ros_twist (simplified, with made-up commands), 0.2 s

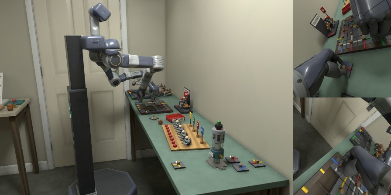R 401 170 36, 2 -5 -100, -8 100 -6, 2, tips 15 34 124, 16 59 125, 7 44 68, -10 42 60, -22 41 55. L 555 247 26, 1 0 -100, -31 95 0, 3, tips 15 -34 125, 16 -60 126, 6 -44 74, -10 -40 66, -21 -39 59. Base. Camera -291 -1614 566, 38 89 -25, 92 -39 -2

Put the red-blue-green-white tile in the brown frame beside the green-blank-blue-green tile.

right_twist: {linear: {x: 0.004, y: -0.002, z: -0.007}, angular: {x: 0.15, y: 0.10, z: 0.00}}
right_gripper: {position: 0.000}
right_thumb: {thumb_x: 0.000, thumb_y: 0.000, thumb_z: 0.000}
right_index: {index_x: 0.000, index_y: 0.000, index_z: 0.000}
right_middle: {middle_x: 0.000, middle_y: 0.000, middle_z: 0.000}
right_ring: {ring_x: 0.000, ring_y: 0.000, ring_z: 0.000}
right_little: {little_x: 0.000, little_y: 0.000, little_z: 0.000}
left_twist: {linear: {x: 0.001, y: 0.002, z: -0.002}, angular: {x: 0.00, y: 0.00, z: 0.00}}
left_gripper: {position: 0.000}
left_thumb: {thumb_x: 0.001, thumb_y: -0.006, thumb_z: -0.008}
left_index: {index_x: -0.001, index_y: 0.007, index_z: -0.008}
left_middle: {middle_x: 0.000, middle_y: 0.000, middle_z: -0.005}
left_ring: {ring_x: 0.000, ring_y: 0.000, ring_z: 0.000}
left_little: {little_x: 0.000, little_y: 0.000, little_z: 0.000}
cmd_vel: {linear: {x: 0.000, y: 0.000}, angular: {z: 0.00}}
